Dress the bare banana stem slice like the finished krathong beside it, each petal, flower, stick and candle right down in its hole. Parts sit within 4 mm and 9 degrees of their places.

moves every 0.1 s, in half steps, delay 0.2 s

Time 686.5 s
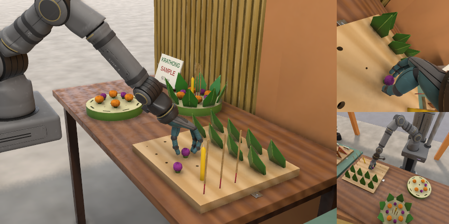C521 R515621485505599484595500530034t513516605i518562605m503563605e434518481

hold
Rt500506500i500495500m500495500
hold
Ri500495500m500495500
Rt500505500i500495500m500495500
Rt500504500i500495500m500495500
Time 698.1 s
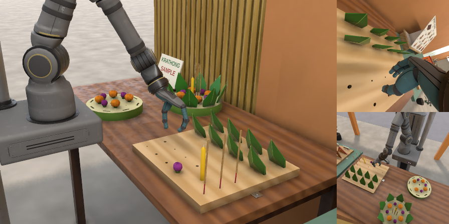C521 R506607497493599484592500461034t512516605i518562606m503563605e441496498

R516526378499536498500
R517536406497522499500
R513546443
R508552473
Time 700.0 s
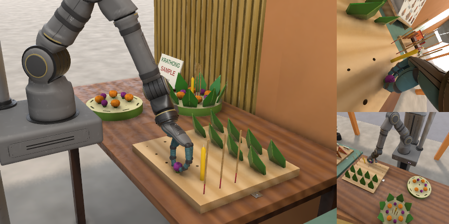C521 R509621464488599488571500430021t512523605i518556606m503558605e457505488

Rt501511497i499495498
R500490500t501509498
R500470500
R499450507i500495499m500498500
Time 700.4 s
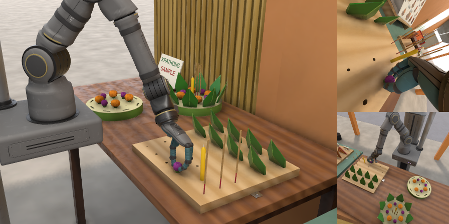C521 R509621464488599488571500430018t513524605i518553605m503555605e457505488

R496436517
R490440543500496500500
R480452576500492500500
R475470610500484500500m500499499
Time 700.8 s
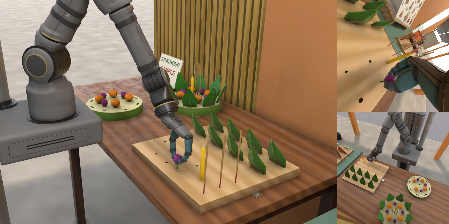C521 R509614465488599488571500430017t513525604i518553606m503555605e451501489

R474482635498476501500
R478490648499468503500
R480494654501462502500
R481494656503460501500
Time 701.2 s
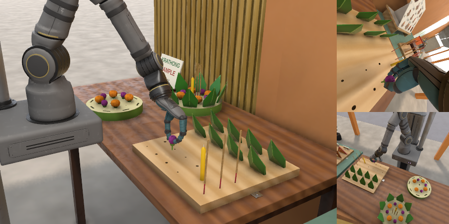C521 R505607482489599487577499436016t513525604i518553606m503555605e443497495

R478494655502460499500
R473494652500460500500
R464494652501460502500
R454494648501460502500
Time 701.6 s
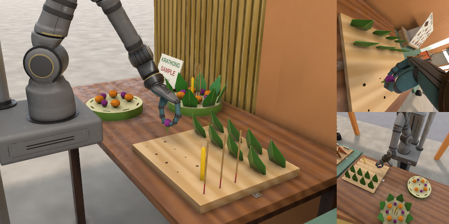C521 R502606505492598485588500453016t513525604i518553606m503555605e441496501

R441494644503460501500
R430494638500460500500e503506527
R421494633500460500500
R415494629501460502500
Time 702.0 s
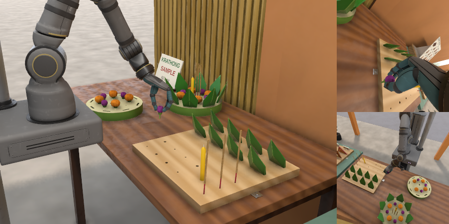C521 R496605532496598483597500475016t513525604i518553606m503555605e441497507

R409494625503460501500
R407494624503462501500
R409494623500464500500
R417498617501470502500
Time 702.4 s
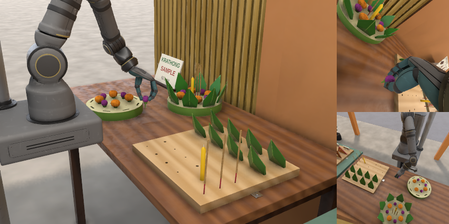C521 R480604558500598482600500502016t513525604i518553606m503555605e441498512

R430504607501478502500
R450514586503488501500
R466524564500494500500
R482530540
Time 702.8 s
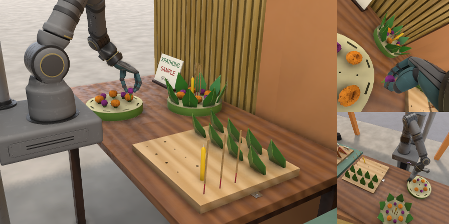C521 R465603579504598483598500521016t513525604i518553606m503555605e444503522

R493530520500498500500
R499524507
Rt499506499i500495499
hold
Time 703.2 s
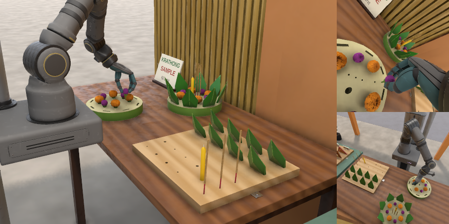C521 R460608588504598482597500524016t513525604i518553606m503555605e446509530

R501500497
hold
hold
R501508497511500500500t502506498
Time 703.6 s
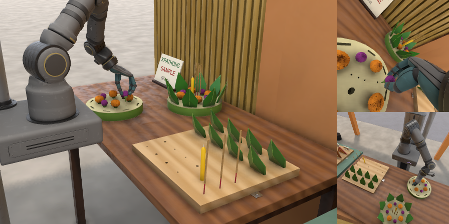C521 R460610588504598483597500524016t511525605i518553606m503555605e447510531

R501516497517500499500
R500520496517500499500
R501518497
R502516499
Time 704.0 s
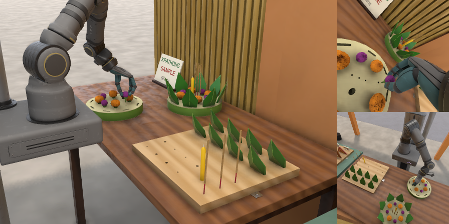C521 R460611588504599486597499524016t511525605i518553606m503555605e447510531

R502516499
R502518499
R501518497
R502516499
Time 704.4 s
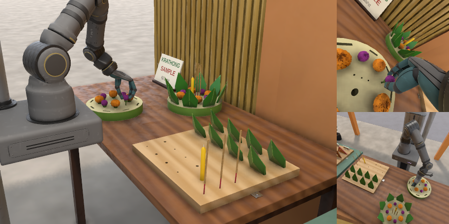C521 R460614588505600491597498524016t512525604i518553606m503555605e447511532

R502512499
R502508499
hold
hold
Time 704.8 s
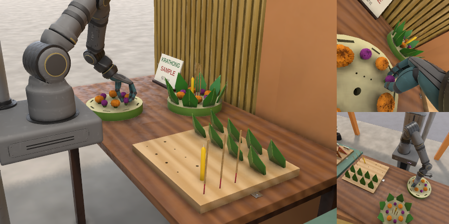C521 R460617588505600491597498524016t512526604i518553606m503555605e448512533

hold
Rt501503500i499497499
Rt500501500i500499500m500499500
Rt500499500i500501500m500501500
Rt500499500i500502500m500502500
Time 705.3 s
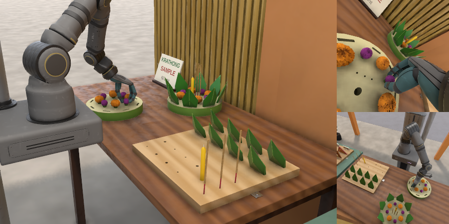C521 R460618588505600491597498524016t512525604i518553606m503555605e448513534

Rt500498500i500503500m500503500
Rt500497500i500503500m500504500
Rt500493499i500509499m500507500
Rt501494500i500507499m500505500
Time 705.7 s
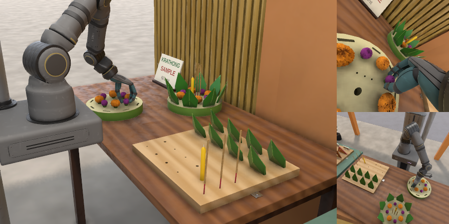C521 R460618588505600491597498524020t512523605i518555606m503557605e448513533

Rt501495500
hold
R500492500
R499478498
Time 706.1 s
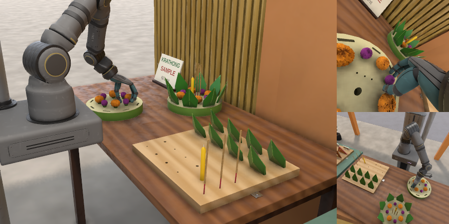C521 R460618588505600491597498524033t512517604i518563605m503563605e448513533

R504460494
R510444483
R523440462500504500500
R541448433500508500500
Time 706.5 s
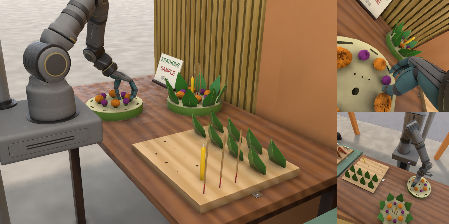C521 R460614588505600491597498524034t513516605i518563605m503563605e447511532

R563462406502514499500
R581474388502522499500
R590480380502528499500
R596482377502534499500
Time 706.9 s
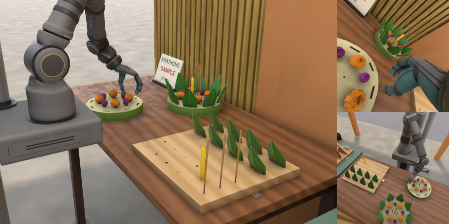C521 R468605576504600492598497519034t513516605i518563605m503563605e443502521

R599484378502536499500
R601484379502536499500
R598484376502536499500
R594484374504536498500
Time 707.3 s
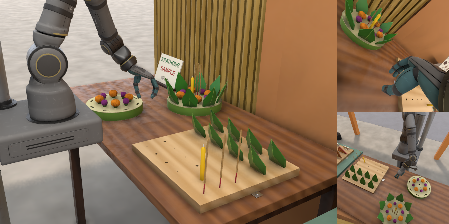C521 R484602555503600493600497499034t513516605i518563605m503563605e438496510

R586484370504538498500
R578484365503538497500
R569484360501538497500
R559484356501538497500
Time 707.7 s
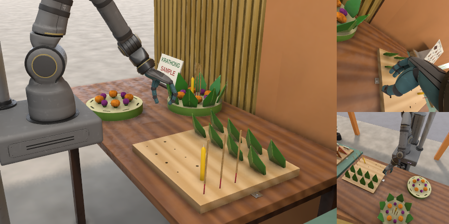C521 R500600533502600495597497477034t513516605i518563605m503563605e435495504

R551484353501538497500
R544484351501536497500
R539484349501536497500
R534484349501536497500
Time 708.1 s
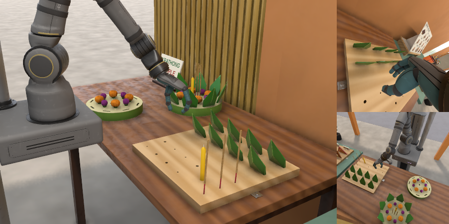C521 R509597511502600495591496458034t513516605i518563605m503563605e434494500

R534484349501536497500
R536484348501534497500
R539488356501528497500
R541494366501520497500
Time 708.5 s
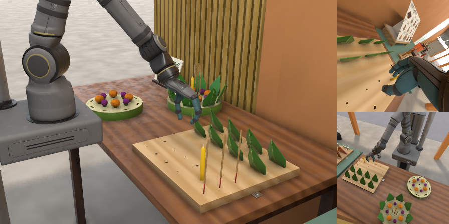C521 R515595484502600496579496439034t513516605i518563605m503563605e436494496

R538508389499512498500e542518461
R530528418499508498500
R518544451
R510556478
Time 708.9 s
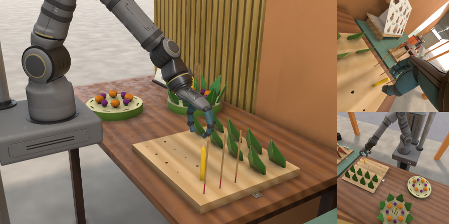C521 R522594460503600497570496429034t513516605i518563605m503563605e442497490

R505552496
R503544501
R501528502
hold
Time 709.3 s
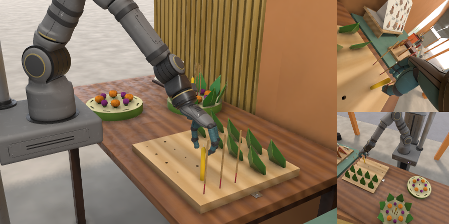C521 R524603454503600496569495427034t513516605i518563605m503563605e449501486

hold
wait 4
R499498503
hold
hold
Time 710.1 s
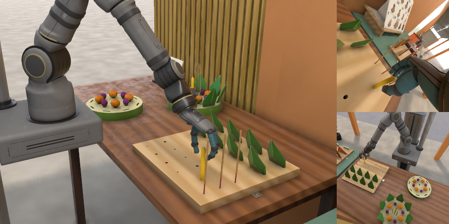C521 R524606454504600496569495427034t513516605i518563605m503563605e452502486

hold
hold
Rt500506500i499496500m500495500
hold
Ri500496500
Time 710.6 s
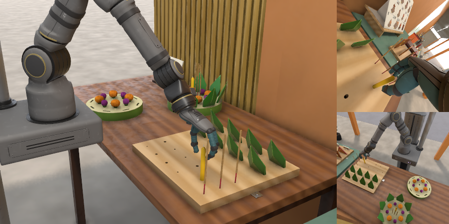C521 R524606454504600496569495427034t513516605i518563605m503563605e451502486

Rt500505500i500496500m500495500
Rt500504500i500496500m500495500
Rt500504500i500496500m500495500
Rt500504500i500496500m500495500
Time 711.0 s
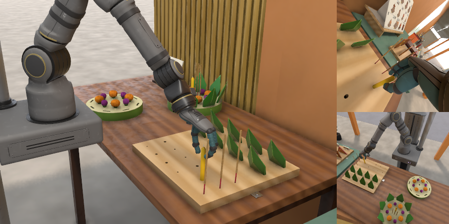C521 R524606454504600496569495427021t513523605i518558605m503557605e451502486

Rt500504500i500496500m500495500
Rt500504500i500496500m500495500
Rt500504500i500496500m500495500
Rt500505500i500496500m500495500
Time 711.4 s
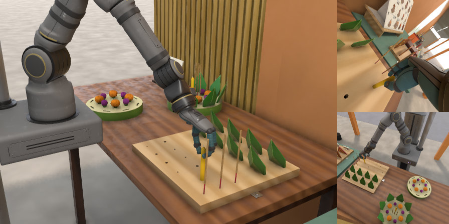C521 R524606454504600496569495427011t513528605i518553605m503550605e451502486

Rt500503500i500495500m500495500
Rt500501500i500499500m500499500
Rt500506498i500498499m500499499
Rt500509497i500497498m500499498
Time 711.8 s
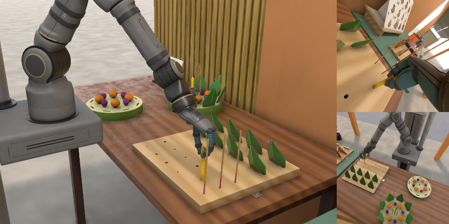C521 R524606454504600496569495427006t513529605i518549606m503546606e451502486

Rt500508497
R502490499t500508498i499494499m501496499
R502470499t500505499i499496499
R498446505
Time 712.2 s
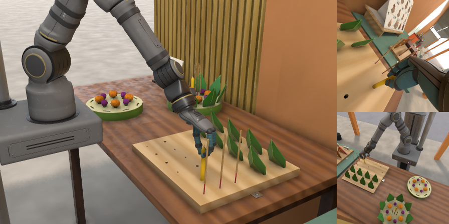C521 R524606454504600496569495427005t513531604i518550605m503547605e451502486

R492430516m500497499
R484432544500498500500
R474448578500494500500
R469466613500490500500
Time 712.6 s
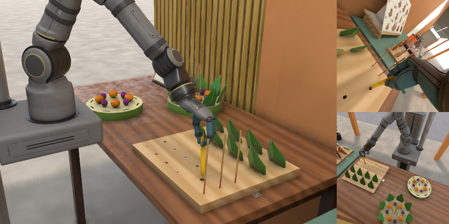C521 R524598455504600496569495427005t513530605i517549605m504546606e446499487

R470480641501488502500t501507498i500496499
R478488655501484502500t501508498
R485492660501482502500t501509497m500497498
R489494661500478500500i500495498
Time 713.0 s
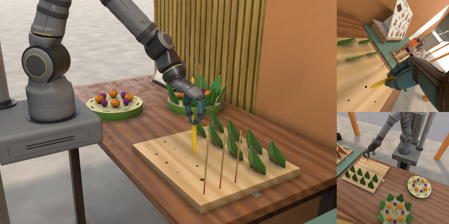C521 R518590476504600497573495431005t513530605i518549605m503546606e437495493

R490494662500478500500t500508497
R488494663500478500500
R483492661501478502500
R472492659501478502500
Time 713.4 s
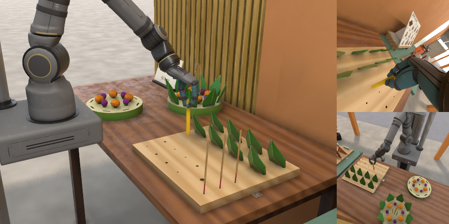C521 R517589500505600497580494440004t513531605i518549605m503546605e434494498

R459492654501476502500
R438492647500476500500
R421492637502476499500
R404490627502476499500t500507498i499496499
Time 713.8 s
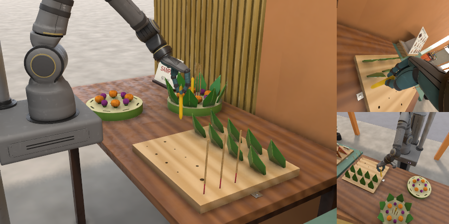C521 R511588532504600497588495453004t513531605i518549605m503546605e437495503

R390492616501476502500t500506498
R379492605501478502500
R374492597501478502500
R369492590500478500500t500507498
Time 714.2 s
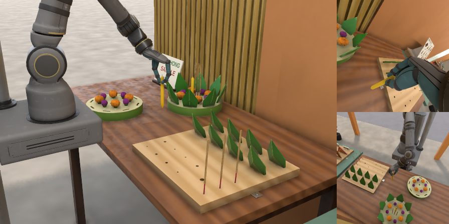C521 R497586552505600498593494464004t513531605i518550605m503546605e434495507

R366492589500478500500t500508498i500495499
R367492591501480502500
R370492594501482502500
R384496595501484502500
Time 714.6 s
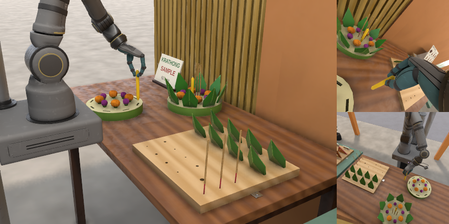C521 R471585571506600499597494479004t513531605i518549606m503546605e430494510

R400500592501488502500e535536572
R423512580501492502500e531542574
R448522563
R470530541
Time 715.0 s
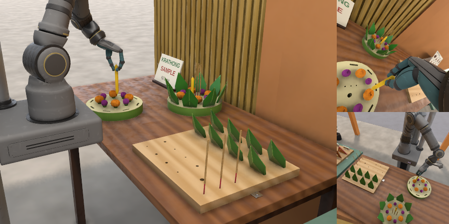C521 R453584585505600499599494487004t513531605i518549606m503546605e434498520

R487532521
R496526506
hold
hold
